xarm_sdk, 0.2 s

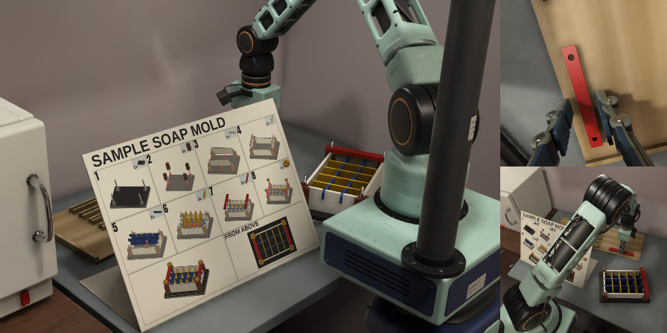R 554 -158 47, 0 0 -100, 100 5 0, 32. Base. Camera -543 996 796, 62 -65 -43, -71 -70 3
arm.set_servo_cartesian([553.8, -157.6, 46.9, -179.8, -0.2, 92.8])
arm.set_gripper_position(199)
base.move(0.0, 0.0, 0.0)

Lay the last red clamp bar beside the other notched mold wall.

arm.set_servo_cartesian([554.0, -157.7, 33.7, -179.8, -0.2, 92.8])
base.move(0.1, -0.1, 0.0)
